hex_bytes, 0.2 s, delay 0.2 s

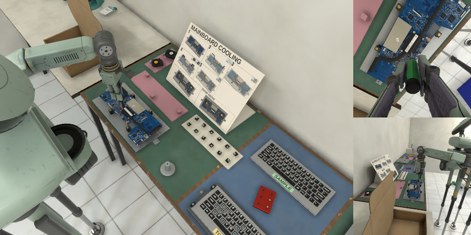R -239 819 718, 0 100 0, -25 0 -97, 20. Base. Camera 974, 0 81 59, 100 0 0

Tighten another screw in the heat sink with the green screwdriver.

8538368008037FF2C2FFF800800800
